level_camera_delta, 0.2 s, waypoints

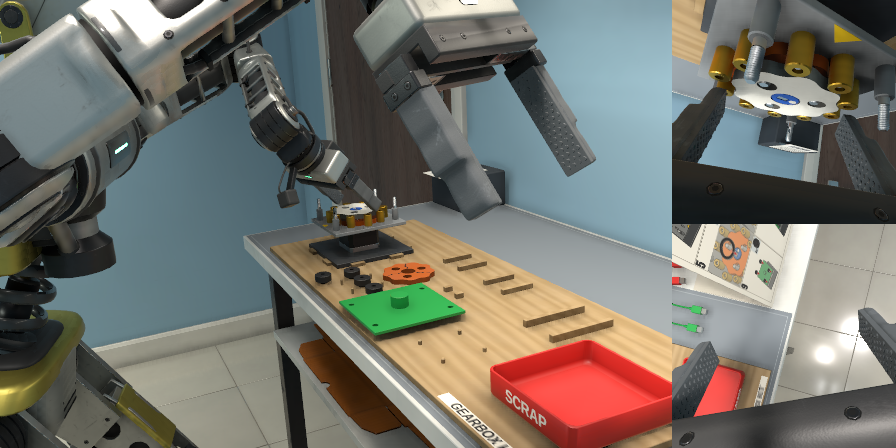R 108 89 403, 40 83 -38, -68 0 -73, 110. L 8 278 1142, 54 71 45, -65 1 76, 86. Base. Camera 378, -2 27 96, 100 8 0

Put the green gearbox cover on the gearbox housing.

R500500500500500500500 L502471489498494502500
